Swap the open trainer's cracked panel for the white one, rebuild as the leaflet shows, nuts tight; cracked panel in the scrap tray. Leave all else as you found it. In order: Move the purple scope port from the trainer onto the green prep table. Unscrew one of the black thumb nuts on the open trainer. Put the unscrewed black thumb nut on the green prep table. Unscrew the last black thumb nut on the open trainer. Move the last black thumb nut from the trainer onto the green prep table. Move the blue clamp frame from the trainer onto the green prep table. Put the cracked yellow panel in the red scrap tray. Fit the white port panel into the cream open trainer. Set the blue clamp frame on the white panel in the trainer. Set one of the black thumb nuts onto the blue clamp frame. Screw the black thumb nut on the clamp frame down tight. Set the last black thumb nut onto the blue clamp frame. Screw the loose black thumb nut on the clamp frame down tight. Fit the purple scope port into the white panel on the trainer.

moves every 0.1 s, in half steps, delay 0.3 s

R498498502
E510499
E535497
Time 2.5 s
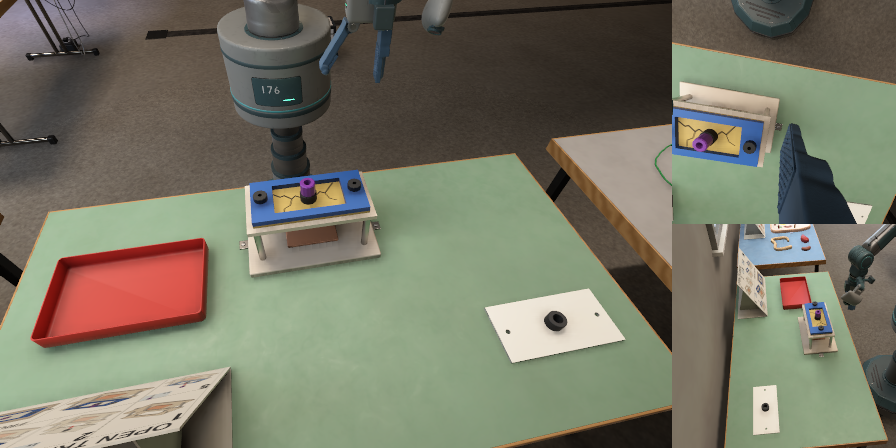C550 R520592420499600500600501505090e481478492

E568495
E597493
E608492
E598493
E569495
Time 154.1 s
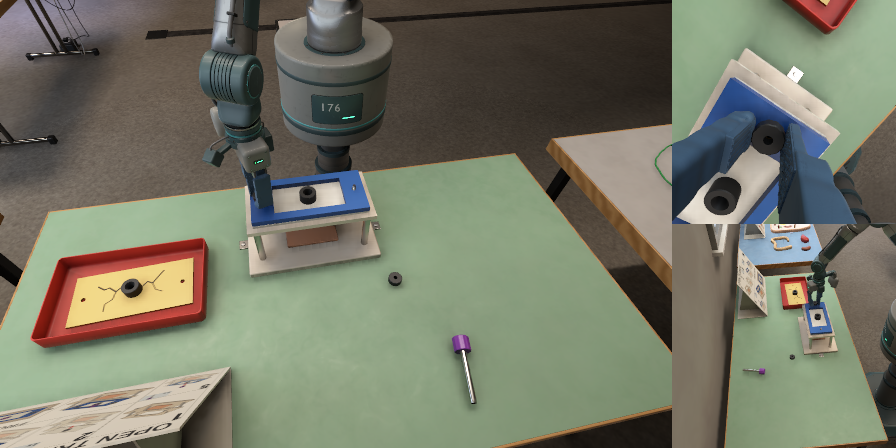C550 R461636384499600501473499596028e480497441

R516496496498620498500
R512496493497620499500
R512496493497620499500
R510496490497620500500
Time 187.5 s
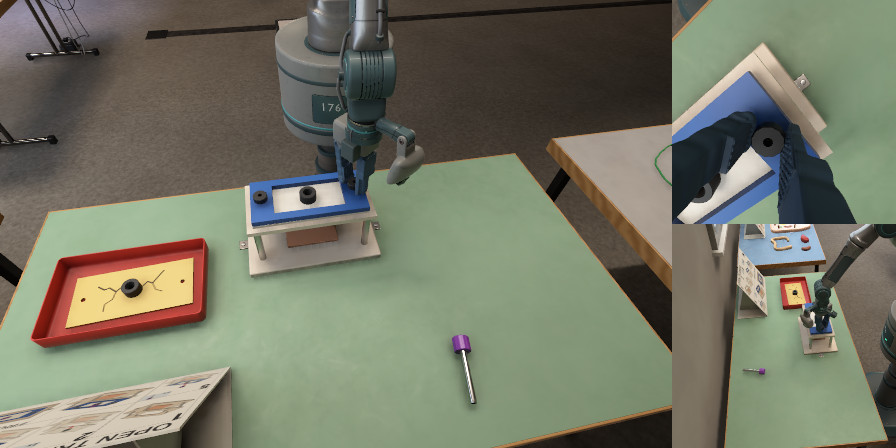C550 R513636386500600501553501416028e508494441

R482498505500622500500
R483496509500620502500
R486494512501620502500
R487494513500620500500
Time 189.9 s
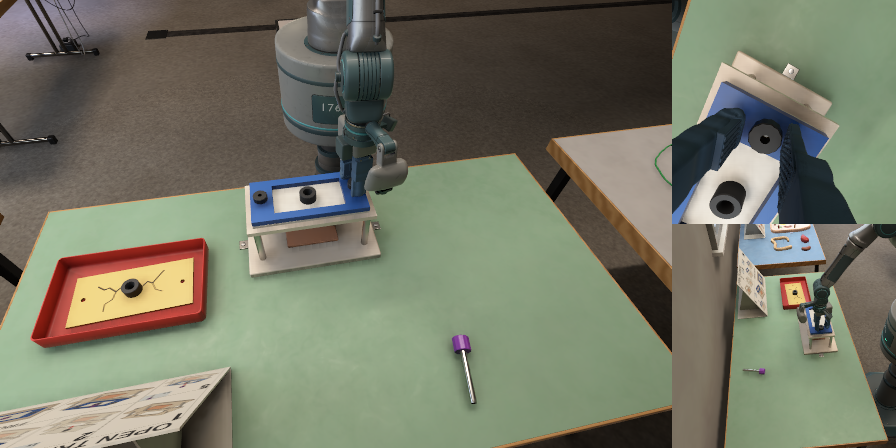C550 R513636386500600500555500417038e509493441

R503498521500380500500
R501498518500380500500
R495498518500380500500
R491498519500380500500
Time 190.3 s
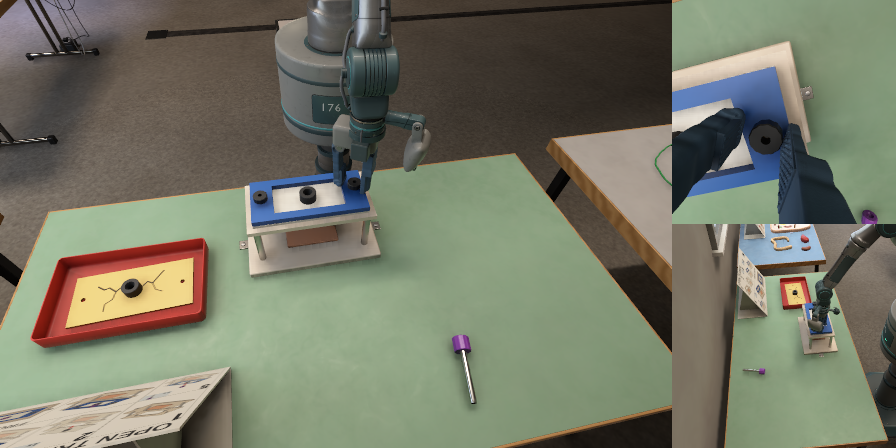C550 R515636389500600500599500485038e510492443

R489496517500380500500
R486498514499382502500
R484498510499382501500
R483498506501380502500
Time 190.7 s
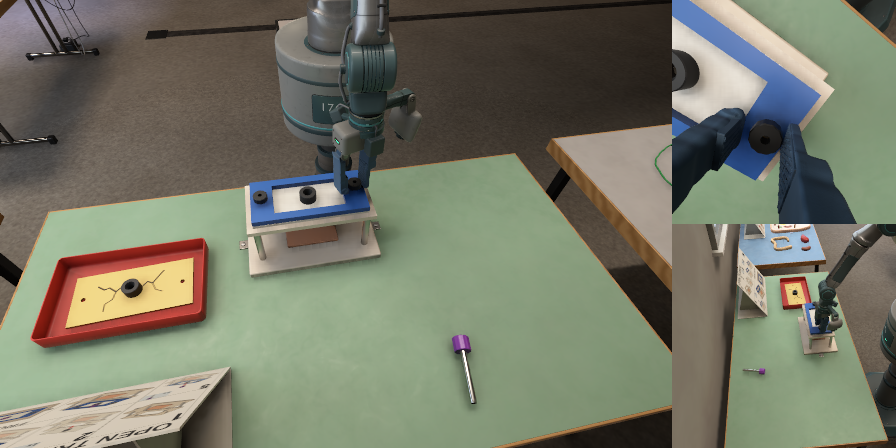C550 R514636392500600500577500564038e509491444

R482498505501380502500
R482498499500380502500
R482498497500380502500
R483498493500380500500
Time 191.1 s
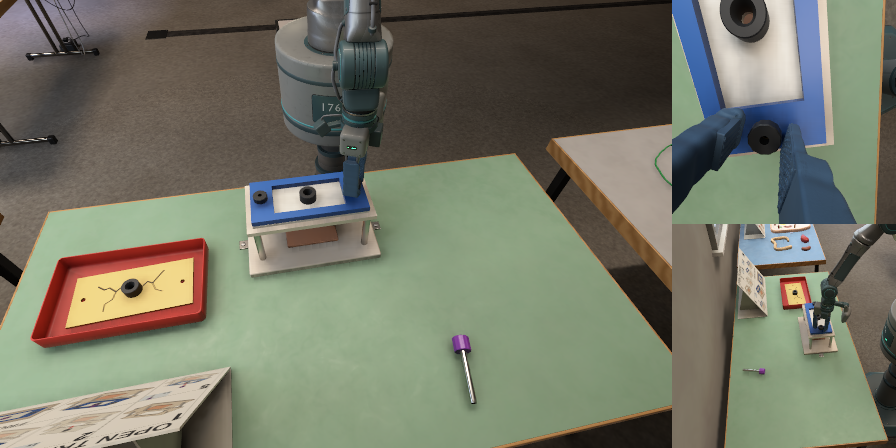C550 R511636394500600500505500600038e507490445

R487498491500380500500
R493498486497380500500
R499496486498388501500
R500496491498428501500
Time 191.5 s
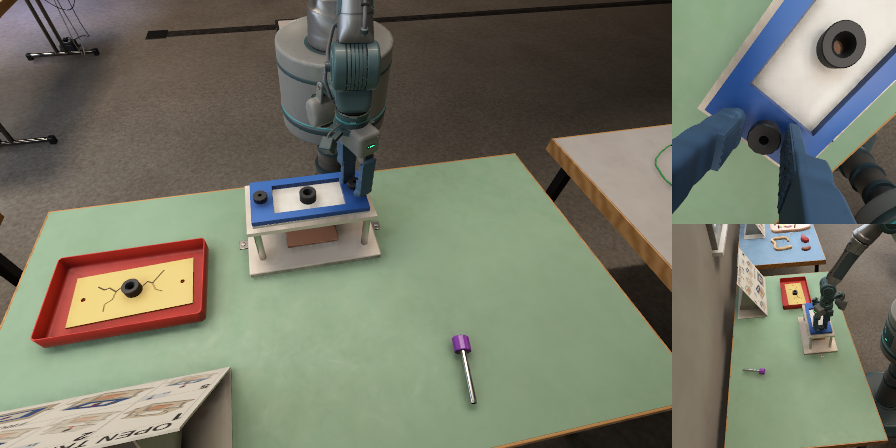C550 R507636392500600501429500571038e505491444

R499498498500470500500
hold
R500498502
hold
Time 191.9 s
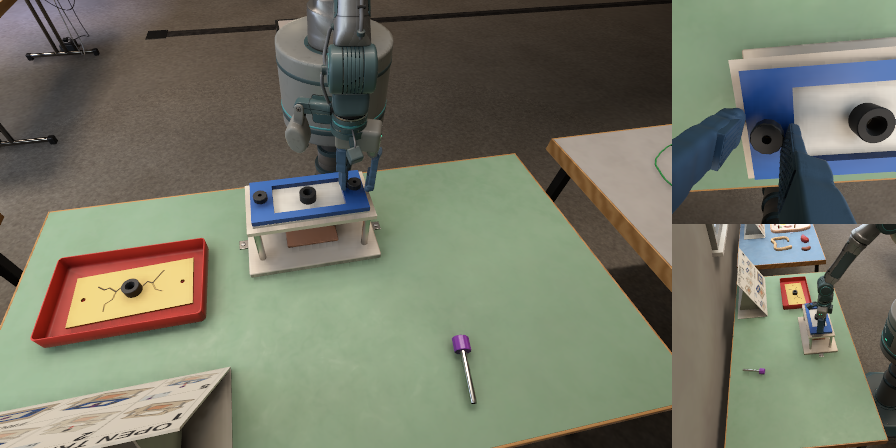C550 R507636390500600500401500515038e505492443

hold
R500496502498508500462
R501496504498522500500
R503498508500558500500
R504498511502594500500
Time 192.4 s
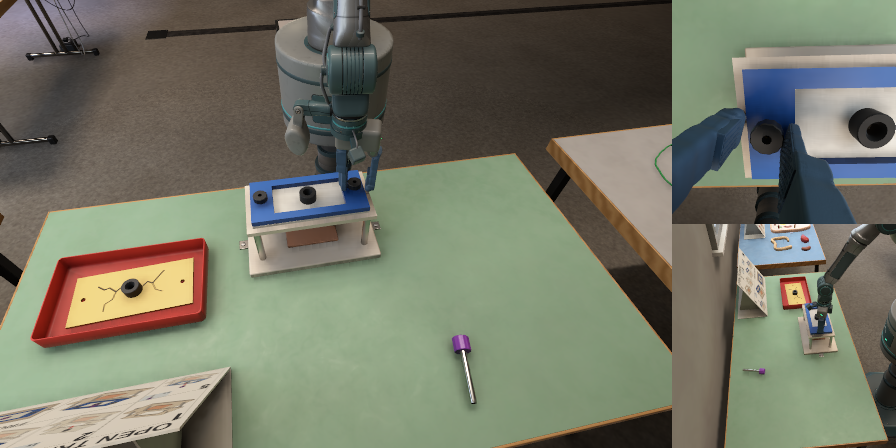C550 R507636390500600500401500515038e505492443

R507498515502616499500
R510498513501620497500
R511498509500620497500
R512498507500620497500
